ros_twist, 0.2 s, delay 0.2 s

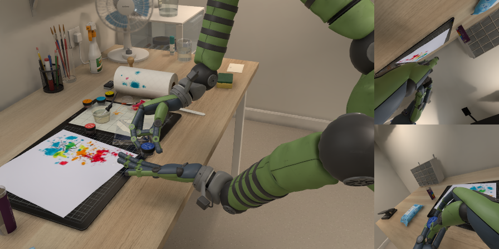R 576 -406 143, 48 67 -57, 84 -54 7, 22, tips 16 13 147, 15 63 144, 7 36 73. L 580 -384 187, 38 -44 81, -51 63 58, 31, tips 63 -122 85, 27 -162 112, 4 -173 119. Camera 821 330 646, -37 -78 -50, -90 43 1

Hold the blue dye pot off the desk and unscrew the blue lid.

right_twist: {linear: {x: 0.013, y: -0.003, z: 0.009}, angular: {x: 0.01, y: 0.00, z: -0.71}}
right_gripper: {position: 0.007}
right_thumb: {thumb_x: 0.000, thumb_y: 0.000, thumb_z: 0.000}
right_index: {index_x: 0.000, index_y: 0.000, index_z: 0.000}
right_middle: {middle_x: -0.001, middle_y: 0.006, middle_z: -0.011}
left_twist: {linear: {x: -0.015, y: 0.011, z: -0.018}, angular: {x: 0.49, y: -0.34, z: 0.30}}
left_gripper: {position: 0.031}
left_thumb: {thumb_x: 0.000, thumb_y: 0.000, thumb_z: 0.000}
left_index: {index_x: 0.000, index_y: 0.000, index_z: 0.000}
left_middle: {middle_x: 0.000, middle_y: 0.000, middle_z: 0.000}
